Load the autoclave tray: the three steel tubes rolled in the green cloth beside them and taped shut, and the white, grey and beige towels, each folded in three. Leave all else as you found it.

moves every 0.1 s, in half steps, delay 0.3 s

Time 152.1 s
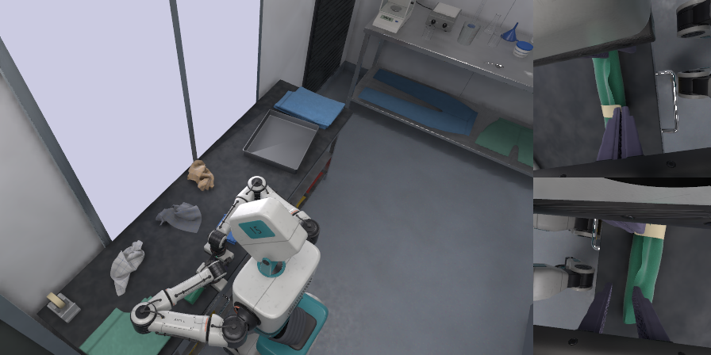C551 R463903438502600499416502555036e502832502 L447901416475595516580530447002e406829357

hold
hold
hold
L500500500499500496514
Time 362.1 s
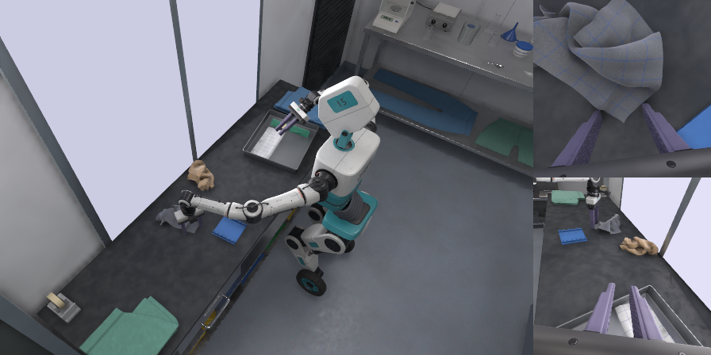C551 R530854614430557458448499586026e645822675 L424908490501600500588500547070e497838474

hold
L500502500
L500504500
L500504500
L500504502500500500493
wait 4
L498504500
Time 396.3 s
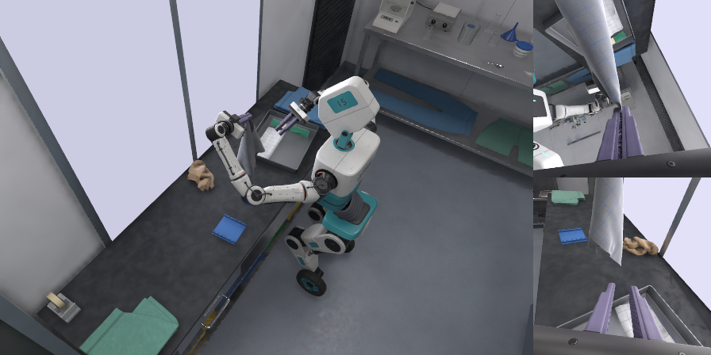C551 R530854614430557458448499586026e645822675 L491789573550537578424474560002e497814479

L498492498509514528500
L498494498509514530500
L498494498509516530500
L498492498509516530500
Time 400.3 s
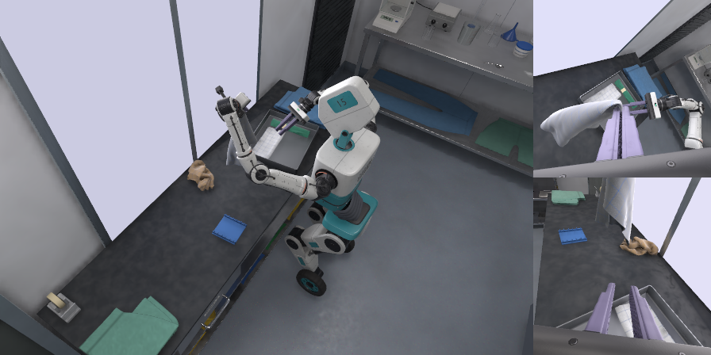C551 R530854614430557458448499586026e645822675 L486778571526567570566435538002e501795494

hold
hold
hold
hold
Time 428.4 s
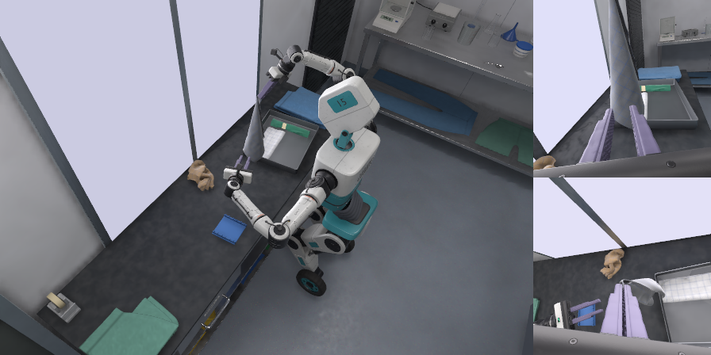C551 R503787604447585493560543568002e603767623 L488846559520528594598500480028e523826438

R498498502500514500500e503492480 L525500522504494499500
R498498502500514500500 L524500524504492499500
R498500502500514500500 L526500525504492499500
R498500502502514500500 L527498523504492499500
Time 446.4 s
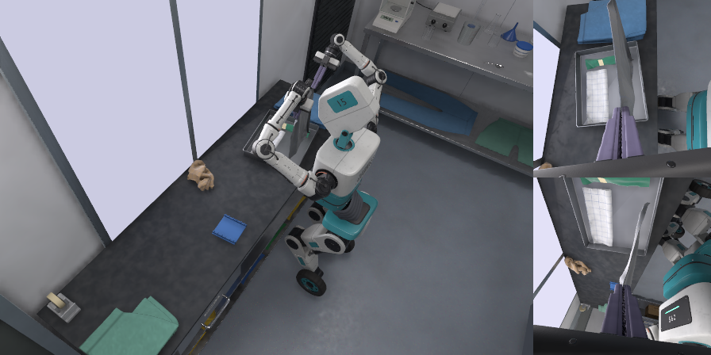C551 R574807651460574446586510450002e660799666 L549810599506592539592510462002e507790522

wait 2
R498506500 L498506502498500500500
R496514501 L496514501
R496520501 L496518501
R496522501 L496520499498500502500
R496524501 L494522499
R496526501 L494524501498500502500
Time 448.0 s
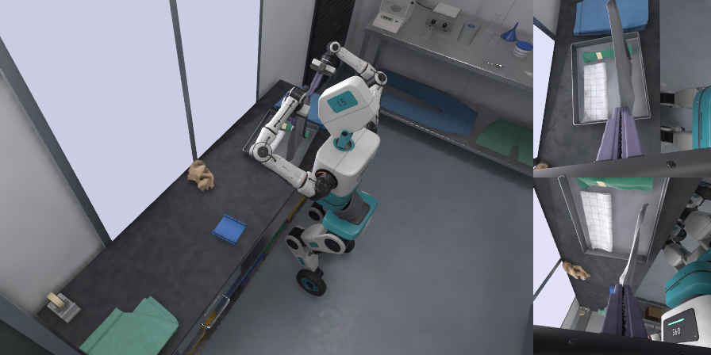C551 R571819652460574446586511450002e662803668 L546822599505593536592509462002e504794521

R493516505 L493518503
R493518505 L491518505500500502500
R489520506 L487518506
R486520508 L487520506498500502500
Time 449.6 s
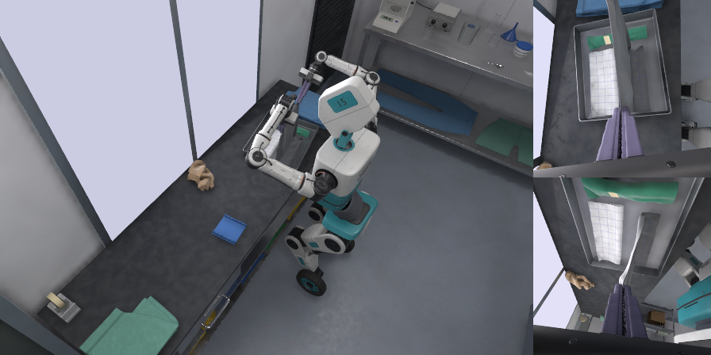C551 R557838658459573446586511451002e654806671 L532840605500595532592513463002e499805522

R471528513 L471528513499500504500
R469530515504498503500 L471530513499498504500
R469532515503496505500 L469532513499498504500
R469532517503496505500 L467532515501500506500e498508500
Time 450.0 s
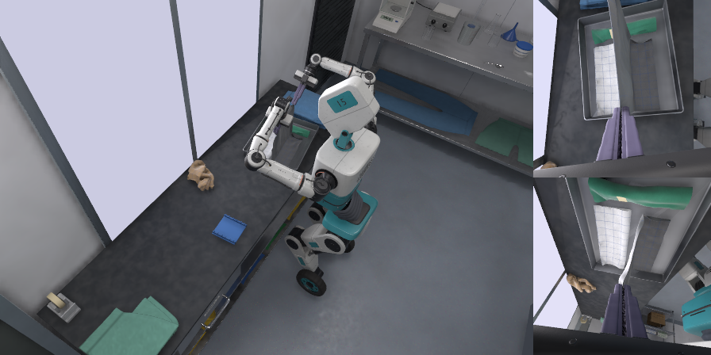C551 R551844661459573445587513452002e648807671 L526847608497595531592515463002e498808522

R467532517505496505500 L467530515501500506500
R467530517505496505500 L465530514501498506500
R469530515505496507500 L467532515499498506500
R469532515505496507500 L469532515499498506500
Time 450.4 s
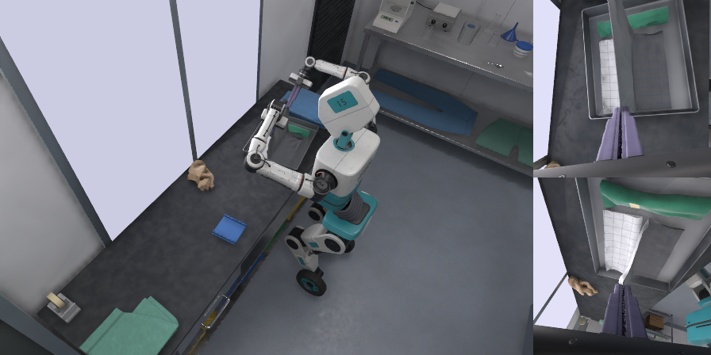C551 R544851664459573446588516455002e642809672 L519854611494595531591517463002e498811523

R471530515505496507500 L469528515501498506500
R471528513505496505500 L471528513501500506500
R471528513505496505500 L472528511499500506500
R473528514505496505500e471528503 L474528512499498506500
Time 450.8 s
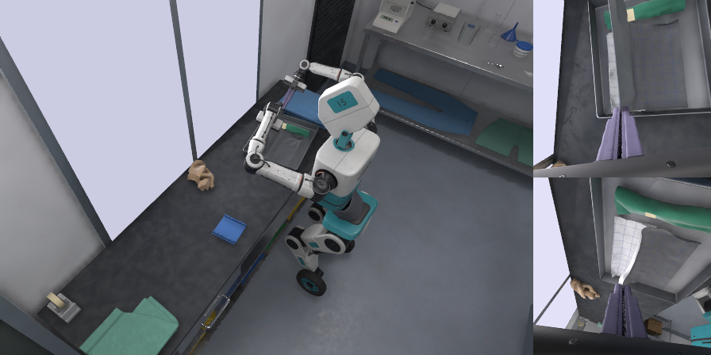C551 R537858667457573447588521458002e635811673 L512860614490595530591521465002e497814524

R473528514505496507500 L473528514501498506500
R473530514507494507500 L471528513501500506500
R473528514507494505500 L472528511501500506500
R474528512508494503500 L474526512501498506500
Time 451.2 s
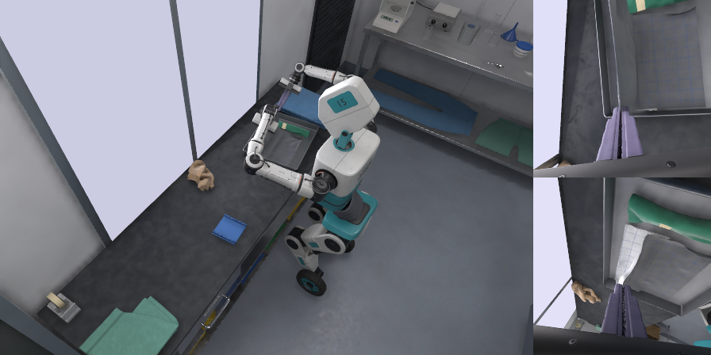C551 R531864670456573448589526462002e628816673 L505867616486594529590525465002e497817525

R476526512507496505500 L476526512499498506500
R476524512507496505500 L476524510499500506500
R480522511507496505500 L478522508501500506500
R482520509508496503500 L483520507501500506500
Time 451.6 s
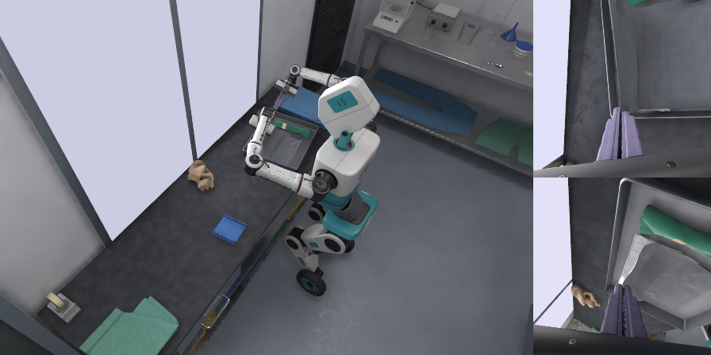C551 R525870673456574449589531468002e622820672 L499873619481594530590529466002e497820526

R486516508 L487516506
R489512506504498503500 L489510506500498502500
R493506503502498502500
L498500500502500502500
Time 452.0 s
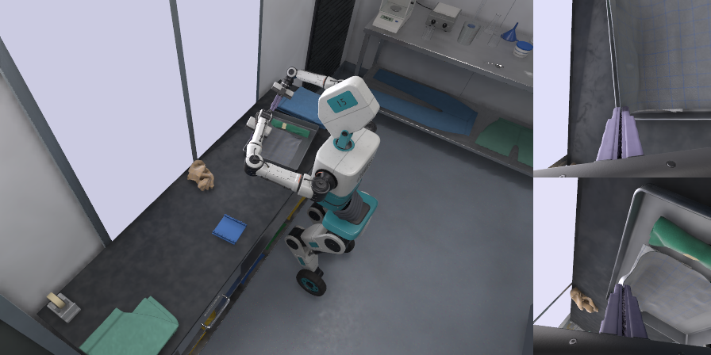C551 R521875675455575451589536472002e617822671 L495878621477593529588532466002e497822528

hold
L500500500500500500500
hold
hold
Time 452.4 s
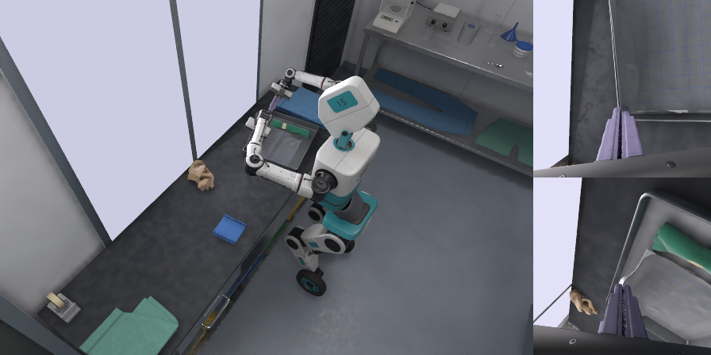C551 R519877676454575452589537474002e615823670 L493879622476593529588534467002e498823528

hold
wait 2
R504502499504494503500 L502502498500500502500
R509506495508488503500 L507506495499500506500
R511508494509486506500 L511510494499500508500
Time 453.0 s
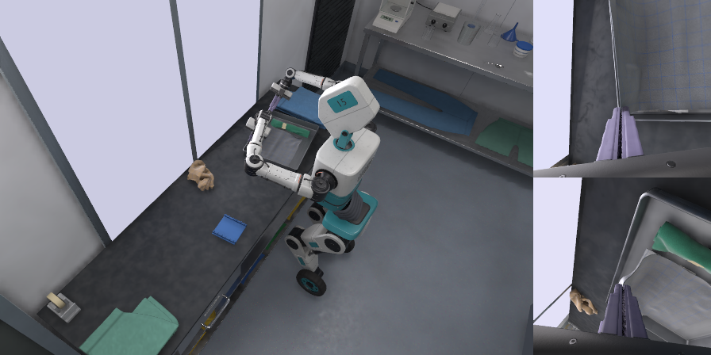C551 R519877676454575452589537474002e615823670 L493879622476593529588533467002e498823528

R511508494511484506500 L514510492499498508500e502492502
R513510494513480506500 L514512492499498508500
R514510492513480506500 L514512492499500508500
R514512492513480506500 L515514492498500510500
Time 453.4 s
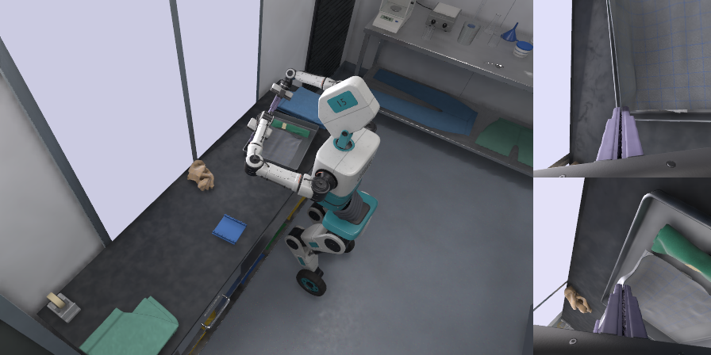C551 R521878675456576452589541482002e616824671 L495880621473592529587536467002e498823528

R515512492511480508500 L515514492498498510500
R517514493511482508500 L516514491499498508500
R518514491511484506500 L518514491499500508500
R516514489511482506500 L518514489499500508500
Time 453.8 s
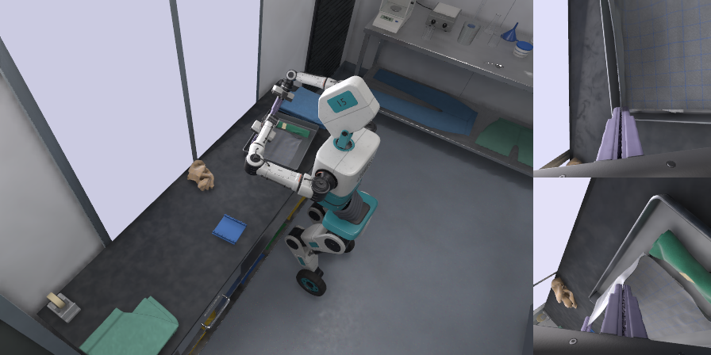C551 R523880673459578453589546499002e619824672 L498883619466590528585542467002e498822529

R518514491509482506500 L518516489499500508500
R518516489509482506500e516496503 L520516489497500508500
R520516489510484504500 L520516491497500508500
R520516489510484504500 L520516491499498508500
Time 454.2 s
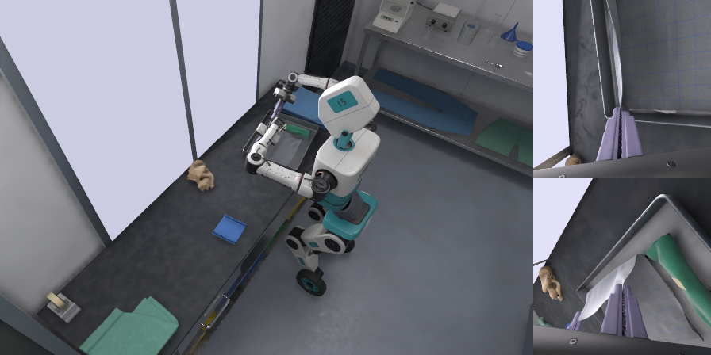C551 R527883671461580454585551515002e623825673 L501886617460588526582547467002e499823531

R518516491509482506500 L518518489501498508500
R518518491509482506500 L518520489499500508500
R518522489510482504500 L518520491499500508500
R518524489508482503500 L520520491500500510500
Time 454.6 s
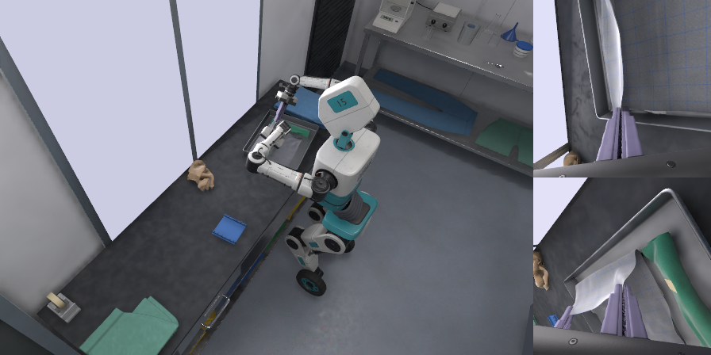C551 R531886669463581455580552529002e626824674 L506890615455586525579551467002e500824533

R518522491508484503500 L520522491501500508500
R516522491508486503500 L515520492499500506500
R514520490506486503500 L514518492499500504500e506502511
R513520494504488503500 L511518494
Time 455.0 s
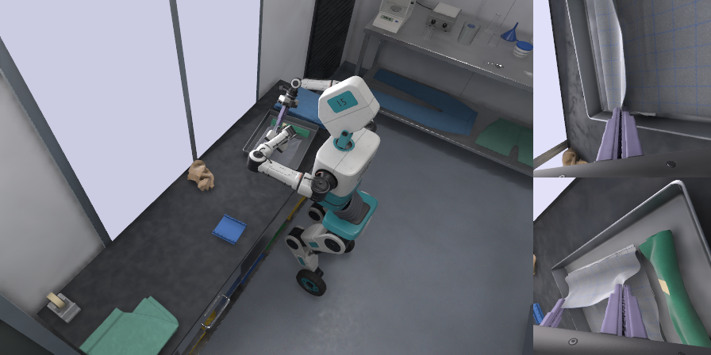C551 R535891667466583456573553543002e629826674 L510894613449583525576556467002e501825536

R513518494502492502500 L509516497
R511516494502494502500 L507514497
R509516495502494500500 L507512497
R507514495502494500500 L505510497
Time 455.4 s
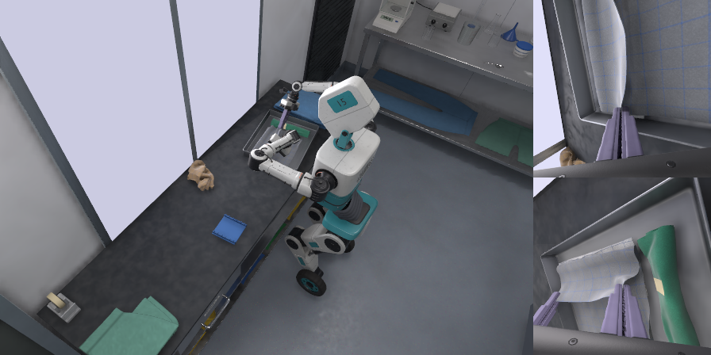C551 R539895665469584456567552552002e631827674 L513898612447581525574559467002e502827539

R505510497 L502508498
R502504498500498500500
hold
L500500500
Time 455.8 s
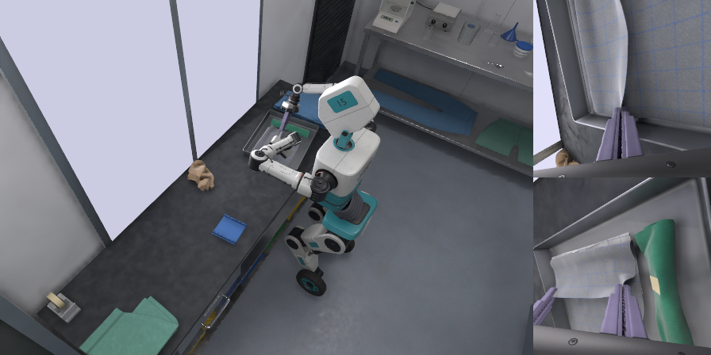C551 R541899664470584456564552556002e633829675 L514901611447581524574559467002e503829539

hold
R500500500500500500514 L500500500500500500514
R500500500500500500505 L500500500500500500505
R500500500500500500507 L500500500500500500507
hold
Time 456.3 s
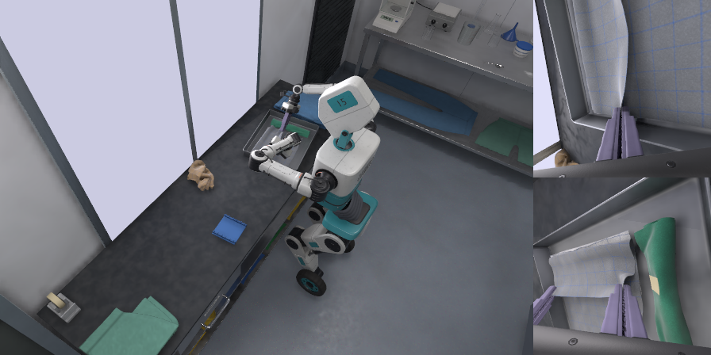C551 R541899664470584455564552556002e633829675 L515901611447581524574558467002e503829539

hold
hold
R500500500500500500506 L500500500500500500507
hold
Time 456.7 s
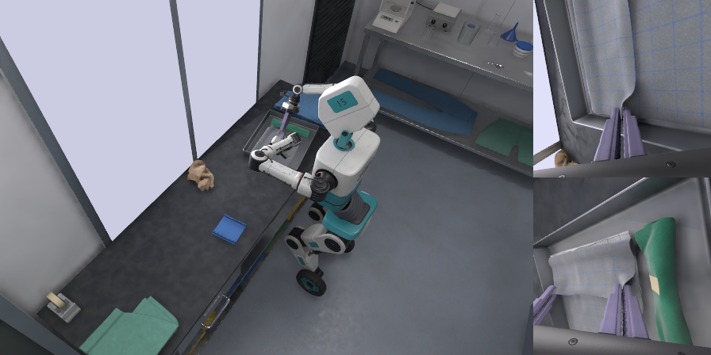C551 R541899664470584455564552556004e633829675 L515902611447581524574558467004e503829539

R500500500500500500503 L500500500500500500503
hold
hold
R502496502 L502496500
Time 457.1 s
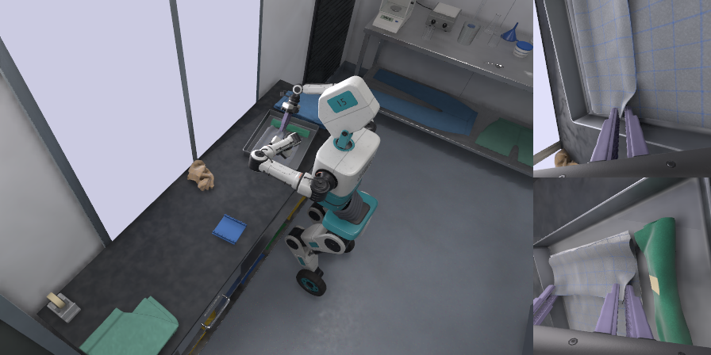C551 R541899664470584455564552556014e633829675 L515902611447581524574558467014e503829539

R503492505 L502494498
R507488509 L505488497
R508484512 L507484495
R508480514 L511482494
R509478516 L511482494
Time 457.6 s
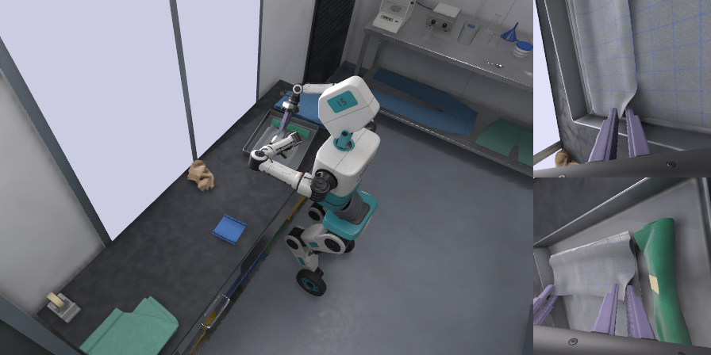C551 R541899665470584455564552556014e633829675 L515901611447581524574558467014e503829539

R509480516 L511482494
R508480514 L513482494
R507484509 L513484496
R505490505500500500503 L513488496500500500503
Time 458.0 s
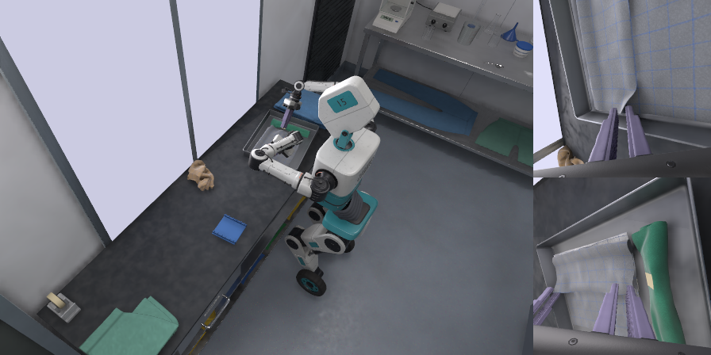C551 R543895667470584455564552556014e634828675 L517897610447581525574558467014e503827539

R504496501500502500500e502488500 L511492494
R502496498502504498504e508490499 L513494496498500500504
R505498497503508496500e512496500 L515496496497500495500
R507500493501512494500 L515496496497500493500
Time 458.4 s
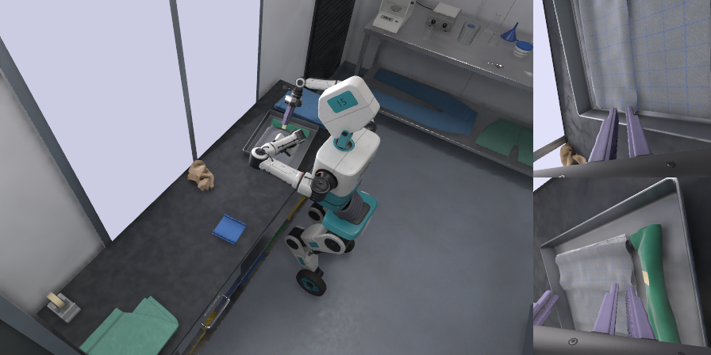C551 R545891670470584455564552556014e635827675 L520894609447581525574558467014e503825540

R508500491501516492500 L515496494497500491500
R510500490504518490500 L517498495495500491500
R512500488504522490503 L519498497494500489500
R515500486504526489500 L519498497494500489503
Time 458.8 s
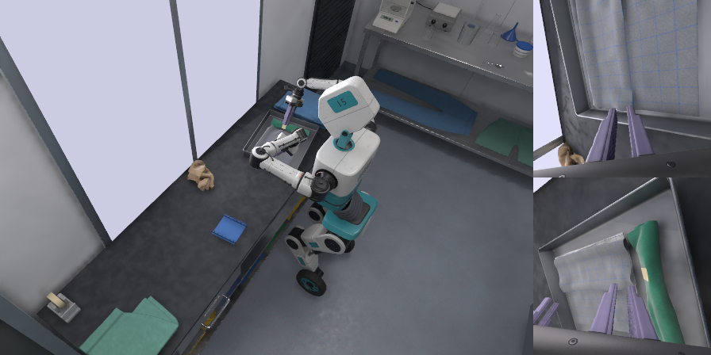C551 R546891669470586458568550553018e638825675 L523892608449583523576556466018e504825541

R515500486506528487500 L519498495494500487500
R515500484507528485500e511480498 L519498495494500487500
R517500483505530485500e509480497 L519498495492500485500
R519500481505532485500e507480497 L521498495492500485500
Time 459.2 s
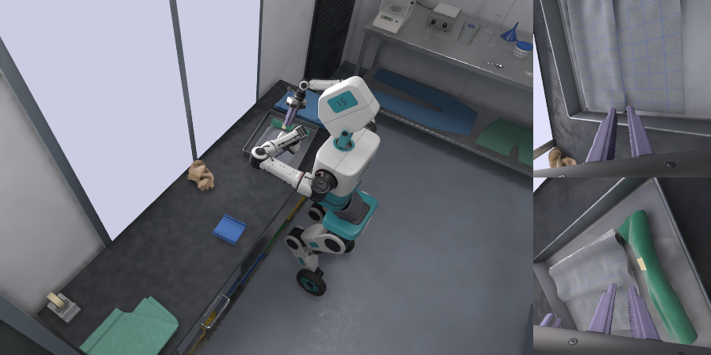C551 R548891666470589466580543542021e642823675 L527892607456587520580549464018e503825541

R521500481505534485500 L521500497492500485500
R519500481505534485503 L521500497492500485500
R519502481505532483500 L521500497492500485503
R521502481507532483500 L521498497492500485500
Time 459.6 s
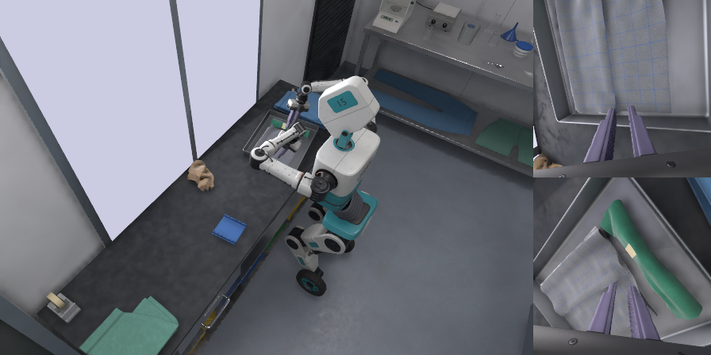C551 R552891663474594477592532524021e644819674 L531892606466593516585537462021e503826540

R519500481507534485500 L521498495493500483500
R519500481505532485500 L521498497492500485504
R519500483505530485500 L517498497494500485500e500502500
R519500483504528487500 L517498497494500487500e500498498
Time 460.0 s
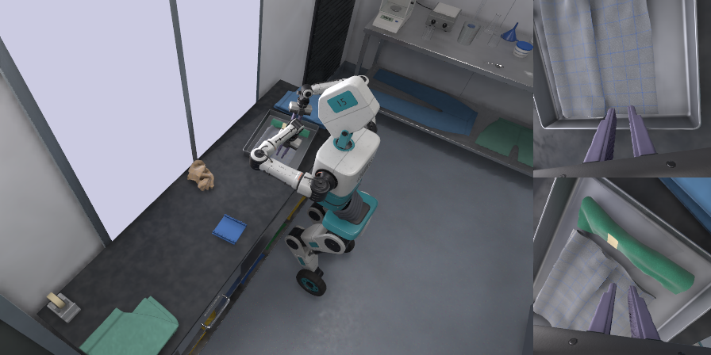C551 R557891659480597487598520501024e644815674 L536891606477597510588525460021e503827541

R517500483504526489500 L515500496494500487500
R517500485504524489503 L514500498494500489500
R514500488504522489500 L513498498495500491500
R512500488504518490504 L511498498495500491503
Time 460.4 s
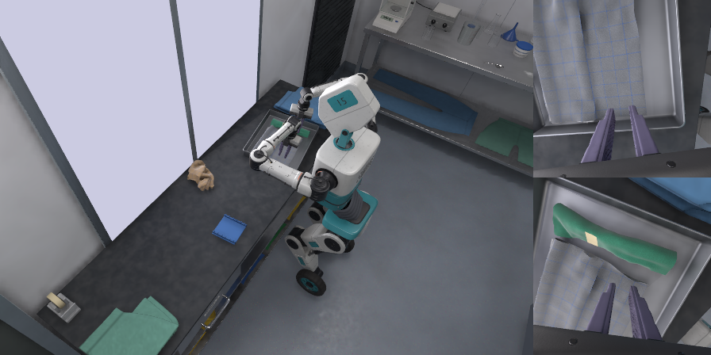C551 R561891655489599495597510479024e641811673 L540891605489599506590513459025e503828540

R510500491501514492500 L509500497497500491500
R505498493501510494500e489486494 L506500499499500496500
R503498496500506498500 L504500499498500498500
R502500498
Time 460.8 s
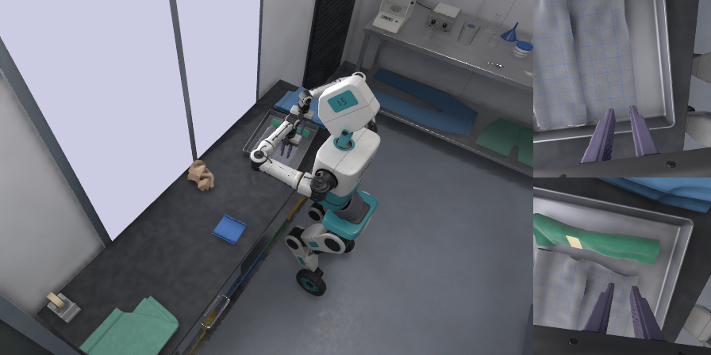C551 R564891652496600500593503463028e638809673 L543891604497600502591504459025e503829541

R502500500500500500500
hold
hold
hold
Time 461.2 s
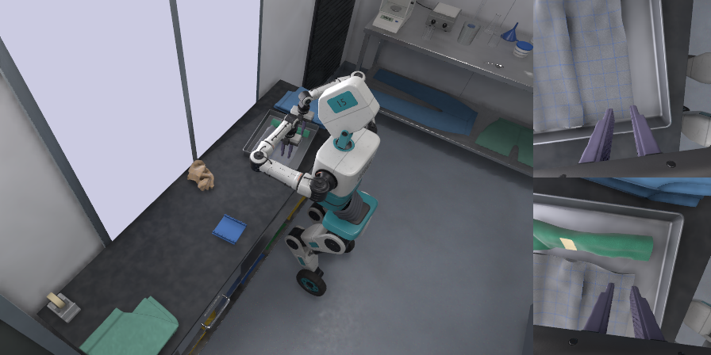C551 R565891651498600500591502458028e637808672 L544891604499600501591501459028e503830541

R500512498 L500510498
R502522498 L501522494
R504530499 L499530492
R506534501 L500534490
R506536499 L502536490
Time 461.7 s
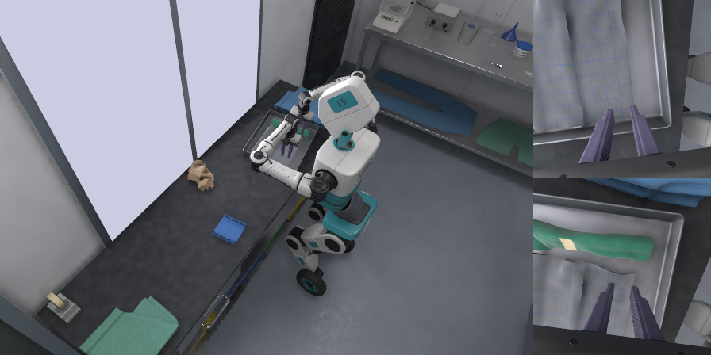C551 R565892651499600501591502458028e636808672 L544891604499600501591501459028e503831541

R504536499 L501536492
R504532499 L501530494
R502524500 L501524496
R502518500 L501520496
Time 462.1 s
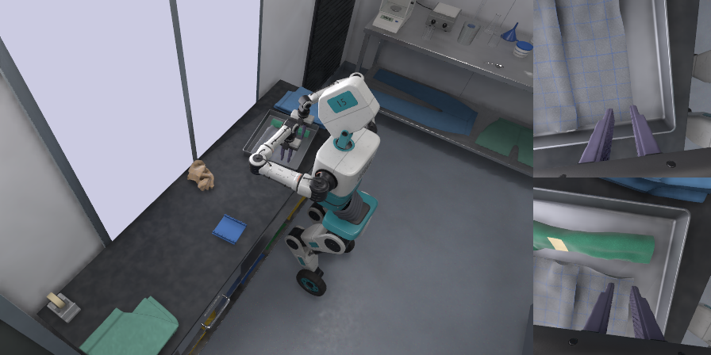C551 R566899651499600501591501458028e636811673 L544899602499600501591501459028e503835539

R500514502 L498514498
R498510500 L500510500
R498508500 L500508500
R500504500
